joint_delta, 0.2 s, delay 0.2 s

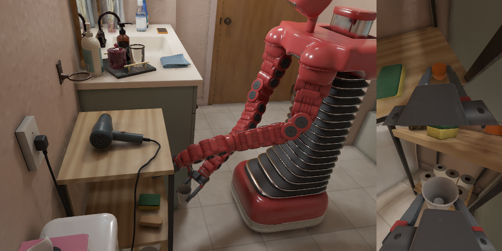R joints -11 9 -11 9 -37 -2 16, 658 177 360, 75 43 -50, 50 -87 0, 66. L joints 52 9 -31 10 -21 -14 -39, 792 138 491, 77 -22 -60, -27 -96 0, 38. Torso joints 349. Camera 846 1103 1370, -18 -83 -53, -98 18 4

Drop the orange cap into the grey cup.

R528499486498477501495495 L368469499597392390420462
